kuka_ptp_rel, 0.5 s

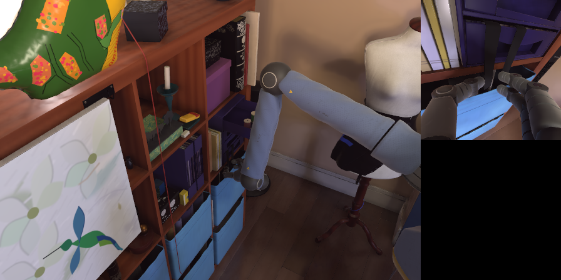R joints -63 127 -4 110 -65 -59 -42, 501 -889 717, 24 -88 -41, -95 -31 10, 26, tips 0 -25 177, 15 24 178, -15 24 178. Torso joints 578. Camera 853 346 1889, -16 -77 -61, -97 22 -3

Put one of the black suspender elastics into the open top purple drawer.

PTP_REL {A1 0.43, A2 -0.31, A3 -0.74, A4 0.38, A5 0.37, A6 -0.48, A7 -0.15}
GRIP(8.5)
SET_thumb({thumb_x 0.0, thumb_y 7.9, thumb_z 0.0})
SET_index({index_x 0.0, index_y -7.5, index_z 0.0})
SET_middle({middle_x 0.0, middle_y -7.5, middle_z 0.0})
